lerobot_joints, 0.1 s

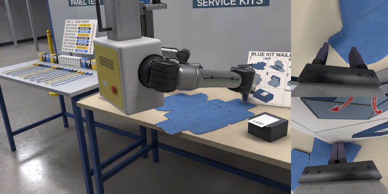R joints 77 6 -88 51 75 -67 16, 695 -12 836, 24 15 -96, 51 -86 -1, 0. L joints 83 56 -94 100 86 -82 3, 518 322 883, -3 -1 -100, -66 -75 3, 58. Torso joints 278. Base. Camera -487 -1092 1416, 43 84 -33, 88 -48 -7
{"right_j1.pos": 76.6, "right_j2.pos": 6.4, "right_j3.pos": -87.6, "right_j4.pos": 51.3, "right_j5.pos": 74.9, "right_j6.pos": -66.6, "right_j7.pos": 15.8, "right_grip.pos": 0, "left_j1.pos": 83.2, "left_j2.pos": 56.1, "left_j3.pos": -93.6, "left_j4.pos": 100.3, "left_j5.pos": 86.2, "left_j6.pos": -82.3, "left_j7.pos": 3.3, "left_grip.pos": 62, "t1.pos": 278.4, "forward.pos": 0.0, "left.pos": 0.0, "turn_left.pos": 0.0}

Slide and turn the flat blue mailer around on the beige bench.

{"right_j1.pos": 76.6, "right_j2.pos": 6.4, "right_j3.pos": -87.6, "right_j4.pos": 51.3, "right_j5.pos": 74.9, "right_j6.pos": -66.5, "right_j7.pos": 15.8, "right_grip.pos": 5, "left_j1.pos": 83.8, "left_j2.pos": 57.5, "left_j3.pos": -94.2, "left_j4.pos": 103.1, "left_j5.pos": 86.4, "left_j6.pos": -82.7, "left_j7.pos": -13.5, "left_grip.pos": 83, "t1.pos": 278.5, "forward.pos": 0.0, "left.pos": 0.0, "turn_left.pos": 0.0}
